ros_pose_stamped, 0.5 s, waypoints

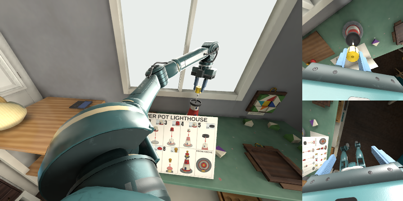R 403 -105 442, 0 0 -100, 0 -100 0, 110. L 545 455 335, -2 -1 -100, 28 -96 1, 32. Base. Head 65 31. Camera 67 82 582, 36 78 -52, 91 -42 0
right_pose: {position: {x: 0.4028, y: -0.1047, z: 0.4423}, orientation: {x: 1.000, y: 0.000, z: 0.000, w: 0.000}}
right_gripper: {position: 0.1100}
left_pose: {position: {x: 0.5445, y: 0.4555, z: 0.3355}, orientation: {x: 0.990, y: 0.142, z: -0.010, w: 0.005}}
left_gripper: {position: 0.0323}
base: {forward: 0.0000, left: 0.0000, turn_left: 0.000}
head: {pan: 1.141, tilt: 0.546}

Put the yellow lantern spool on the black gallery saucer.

right_pose: {position: {x: 0.4030, y: -0.1049, z: 0.4420}, orientation: {x: 1.000, y: 0.000, z: 0.000, w: 0.000}}
left_pose: {position: {x: 0.5573, y: 0.4593, z: 0.3163}, orientation: {x: 0.990, y: 0.142, z: -0.012, w: 0.007}}
left_gripper: {position: 0.0282}
base: {forward: 0.0001, left: -0.0001, turn_left: 0.000}
